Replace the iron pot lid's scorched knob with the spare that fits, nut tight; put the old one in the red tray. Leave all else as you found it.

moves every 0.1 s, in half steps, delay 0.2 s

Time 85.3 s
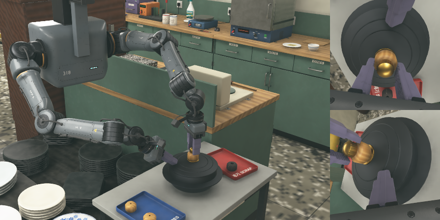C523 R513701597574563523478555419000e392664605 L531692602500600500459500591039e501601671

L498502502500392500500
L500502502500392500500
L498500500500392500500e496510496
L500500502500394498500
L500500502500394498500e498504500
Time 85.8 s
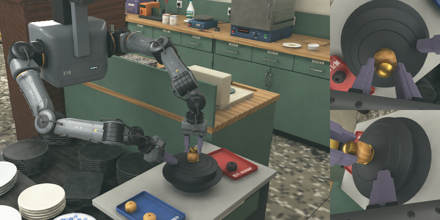C523 R513701597574563523478555419000e392664605 L531693602500600500401500513039e501608669

Re504504506 L500502502500392500500e498498500
L500500500500392500500e500496500
L498500500500392500500e500500500
L498498500500392498500e500498500
L500500502500392498500e502500502
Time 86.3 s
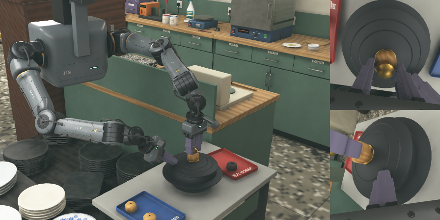C523 R513701597574563523478555419000e392665606 L531693602500600500438500422039e500608669

L500502502500392500500e500502500
L500500500500392500500e500500496
L498500500500392500500e498502498
L498500502500392500500e500500502
L500502502500392500500e500498502
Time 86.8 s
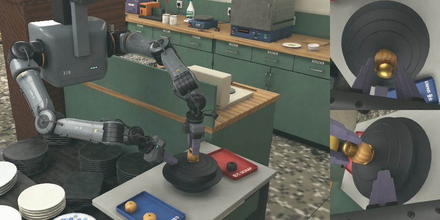C523 R513701597574563523478555419000e392665606 L531692602500600500535500406039e500608669

L500500500500392498500e498500500
L498500500500392498500e498504500
L498500502500392500500e500502500
L500500502500392500500e502496500
L500500500500392500500e502498498
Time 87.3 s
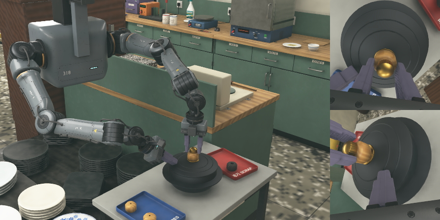C523 R513701597574563523478555419000e392665606 L531692602500600500598500482039e500609669

L500500500500392500500e498500498
L500500502500392500500e502502500
L500500502500392498500
L500500500500398498461e494514494
L496502500500432500500
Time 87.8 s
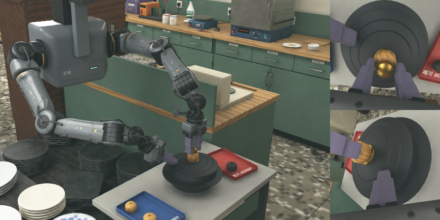C523 R513701597574563523478555419000e392665606 L531692602500600500566500575039e500608669

L498500502500468500500
hold
hold
hold
hold
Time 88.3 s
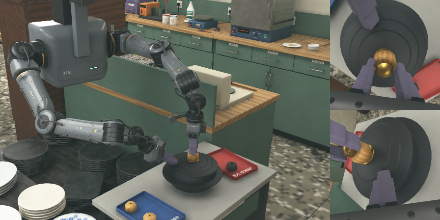C523 R513701597574563523478555419000e392665606 L531692602500600500518500598031e500611668

hold
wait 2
L500502502500546500500
L500502502500592502500
L500502502502606502500e502476502
L500502502500606500500
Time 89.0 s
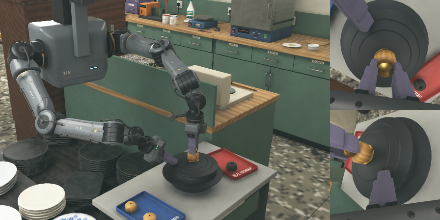C523 R513701597574563523478555419000e392665606 L531692602500600500541500591028e500610669

L500502502500608500500
L500502502500608500500
L500502502500608500500e496494500
L500502502502608500500e498504496
L498502502500608500500e498502500
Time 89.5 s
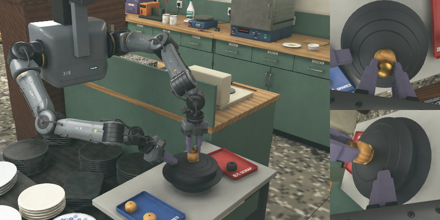C523 R513701597574563523478555419000e392665606 L531692602500600500599500512028e501603670

L498502502500608500500e498504500
L498502502500608502500
L498502502502608502500e500498498
L498502502502608500500e494506496
L498502502502608502500e500508496
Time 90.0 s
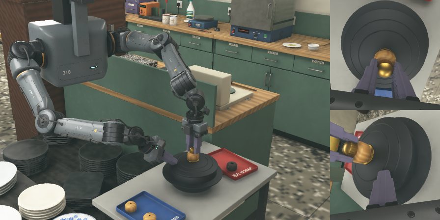C523 R513701597574563523478555419000e392664606 L531692602500600500561500421028e502603670

L498502502500608502500e498502500
L498502502502608502500e498504496
L498502502502608502500e494504494
L498502502502608502500e500498498
L498502502502608500500e498498498
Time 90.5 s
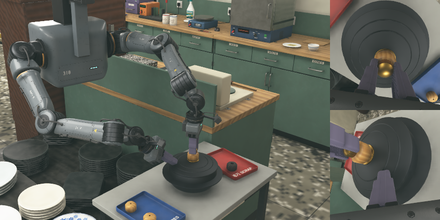C523 R513701597574563523478555419000e392665606 L531692602500600500464500407028e501604670

L498502502502608500500e500500498
L498502502502608500500e500502498
L498502502502608500500e498500498
L498502502502608500500e498500498
L498502502502610502500e498502496
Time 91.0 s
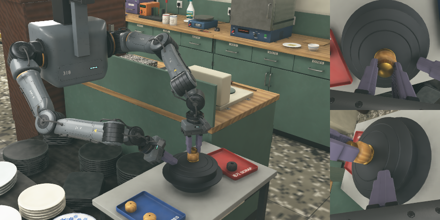C523 R513701597574563523478555419000e392665606 L531692602500600500402500483028e501604670

L500502502502610502500e500504496
L500502502500608502500e500500500
L500502502500608502500e498498500
L500502502500602502511
L500502502500568502500
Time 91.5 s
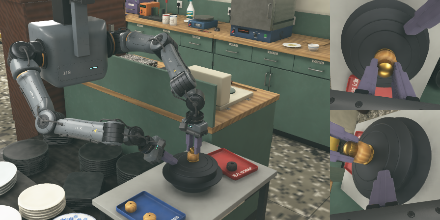C523 R513701597574563523478555419000e392665606 L531692602500600500435500576028e501603670

L500502502502524500500
L500502502502464500500
L498500500500416500500
L498500500500396500500
L500502502500392500500
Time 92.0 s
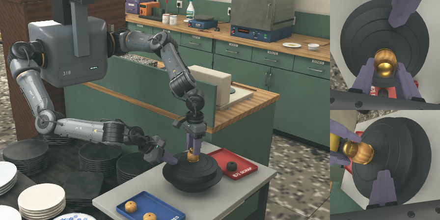C523 R513701597574563523478555419000e392665606 L531693602500600500451500587039e501602670

L498502502500392498500
L500502502500392498500
L500502502500392500500e498506498
L498500500500392500500e500498498
L498500500500392500500e500498500
